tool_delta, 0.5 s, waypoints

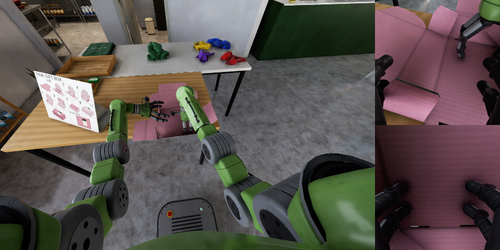R -6 654 488, 1 100 1, -15 -1 99, 76, tips 18 -47 147, 18 45 146, -18 45 147, -18 -48 146. L -154 599 556, 85 43 30, 36 -6 -93, 120, tips 19 68 147, 18 -67 147, -18 -78 144, -18 67 147. Base. Camera 1472, 0 80 60, 100 0 0

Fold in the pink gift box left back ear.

R499496520501501501499t500501500i500499501m500504501r500509502 L514559467484526492501t500500500i500500500m500518506r500500500 B500500500
